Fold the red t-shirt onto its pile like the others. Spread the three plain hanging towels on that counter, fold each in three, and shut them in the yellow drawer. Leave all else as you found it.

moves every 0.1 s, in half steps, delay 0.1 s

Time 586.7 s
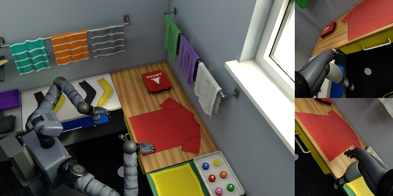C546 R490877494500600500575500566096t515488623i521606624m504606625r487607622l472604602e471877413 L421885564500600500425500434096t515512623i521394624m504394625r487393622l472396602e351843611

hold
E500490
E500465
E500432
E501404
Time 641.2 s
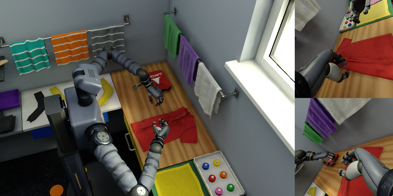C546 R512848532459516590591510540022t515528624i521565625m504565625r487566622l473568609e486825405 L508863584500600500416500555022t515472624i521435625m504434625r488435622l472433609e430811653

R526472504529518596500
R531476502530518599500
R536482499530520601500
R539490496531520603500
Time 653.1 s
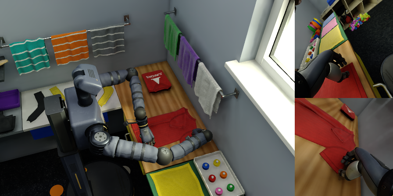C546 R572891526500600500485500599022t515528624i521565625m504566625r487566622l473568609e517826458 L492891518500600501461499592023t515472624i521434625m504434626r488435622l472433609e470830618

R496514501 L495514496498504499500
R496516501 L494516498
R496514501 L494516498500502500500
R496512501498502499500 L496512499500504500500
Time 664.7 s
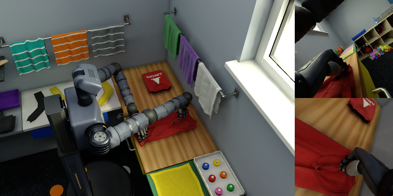C546 R553891576508593464479537590000t517540625i522552626m506549626r487547622l472549609e498825523 L486892531524575438472567569000t513450623i522451625m503447627r488453622l472451610e440839644

hold
Re509496492
Re509496492
Re509496492
Re509496492
Re509496492
Re507496492
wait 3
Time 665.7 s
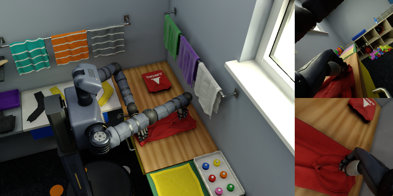C546 R553891576508593464479537590000t517540625i522552626m506549626r487547622l472549609e499825522 L486892531524575438472567569000t513450623i522451625m503447627r488453622l472451610e440839644

hold
hold
R500498500502500501500e512498489 L499498504495500496500
R502496501504500501500e520492477 L497494508491500495500
Re522488472 L496494511487500496500
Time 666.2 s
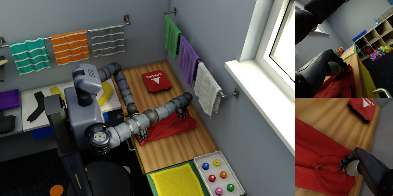C546 R553891576508593465478536591000t517540625i522552626m506549626r487547622l472549609e500825521 L486892532525572436474569567000t513450623i522451625m503447627r488453622l472451610e440839644

R500496500504502501500 L495494515485500495500
R498496499506502502500 L495492515485500493500i497521489
R498494499508502501500e524492466 L493490515485502493500
R498496499 L494494513487502496500
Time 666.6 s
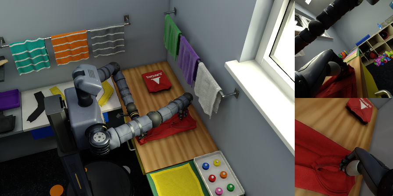C546 R553890576507594468479533592000t517540625i522552626m506549626r487547622l472549609e505822515 L485889534528564428477577559000t512449622i521452625m503447627r488453622l472451610e437840645

R501498498504500501500 L495496509489500494500
R500500500502500501500
hold
hold
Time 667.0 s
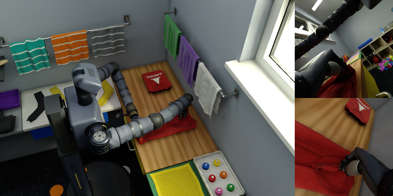C546 R553890576507595470479531593000t517540625i522552626m506549626r487547622l472549609e507822511 L484888536530558424480581555000t512449622i521452625m503447627r488453622l472451610e436839646

hold
hold
hold
R499500502502500501500t504539477 Lt508468481
Rt502528486i497484493m498494496r500505500l499505501 Lt506480489i498512494m502508495r500496500l499496500
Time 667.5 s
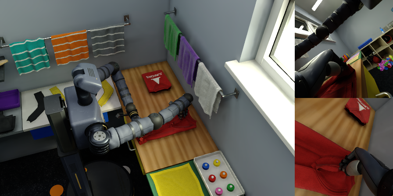C546 R553890576507595470479530593000t517540625i522552626m506549626r487547622l472549609e507821511 L484888536530558424480581555000t512449622i521452625m503447627r488453622l472451610e436839646

R498500499504502501500t500506496i498501499m499507499r500510500l499511501 L499498502t504504499i500496500m501495498r499487500l499489501
R498498499506502502500t499489499i499513500m499515500r499517500l501514500 L499498504499500502500t503520502i501489500m501489498r500484500l500482500
R500498500506502500500t499485500i499514499m500514500r501512500l501512500e511508474 Lt505524503i501484502m500488500r501489500l501487500
R497498501506502500500t499484502i499513499m499512501r501509500 L499498502i500487501m500492500r501492500l501494499
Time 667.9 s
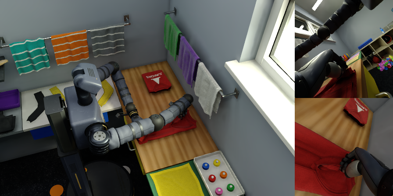C546 R553889577505596473480527594008t516537623i521559626m505560625r487560622l472561610e508821509 L484888536529558424479581554002t512459623i521446625m504439625r487439622l471437610e436839646

R497500501508502503500t499494501i500505499m499505500r501505500l500506500 Lt501508501i500492500l501496499
R497500501506500502500r500503500 L499498502
R498500499504500501500t500501500i500499500 L499498502
R500498500504500501500
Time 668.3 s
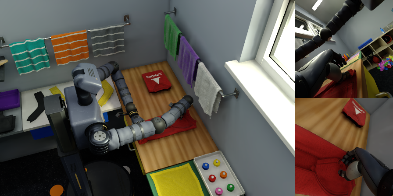C546 R552889577504597478480523595025t515527624i521567625m504567625r488567622l472569610e510823505 L484888537529558424479581554024t515473625i521434625m504433625r488433622l473431609e436838646

R500500500
hold
hold
hold
R500494500503502499500 L498498506504498501500
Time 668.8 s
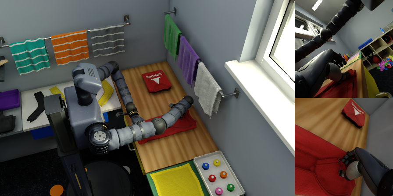C546 R552890577504598479480521596025t515527624i521567625m504567625r488567622l472569610e511823504 L484888537529558424479581554024t515473625i521434625m504433625r488433622l473431609e435838646

R500490500504502499500 L496496513
R499488496504504501500 L494496517506498502500
R499486496504504501500 L493496521505498504500
R500484494504504499500 L492492523505498504500
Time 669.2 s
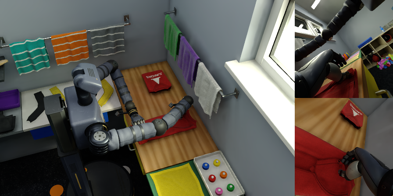C546 R552888577503598481482519597025t515527624i521567625m504567625r488567622l472569610e512822501 L483887539530561426477579557024t515473625i521434625m504433625r488433622l473431609e433836648

R500484494506504500500 L494492525508498503500
R501484492506504502500 L493492527509498503500
R499484491506504502500 L492488529509496503500
R498484487506510500500 L493486534512490508500
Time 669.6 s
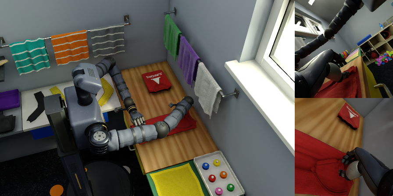C546 R552884576503599485485515598025t515527624i521567625m504567625r488567622l472569610e514821495 L481886545529566430474576560024t515473625i521434625m504433625r488433622l473431609e429831651

R497482482504516499500 L497484535516482514500
R497482476504520499500 L501482536518478516500
R497482470506520500500 L506480540520478517500
R496482461506520500500 L513478542520478517500
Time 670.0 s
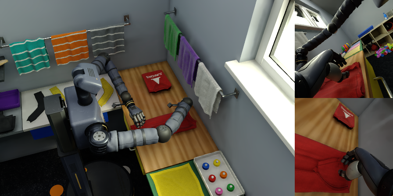C546 R552881572502599489496511599025t515527624i521567625m504567625r488567622l472569610e517818486 L481883554531576442460565564024t515473625i521434625m504433625r488433622l473431609e419825655

R494482456504520499500 L517474544520478517500
R491484451506520500500 L521474545520478517500
R492484447506520500500 L524474548520478515500
R492486442504518499500 L528474547520478515500e487490502
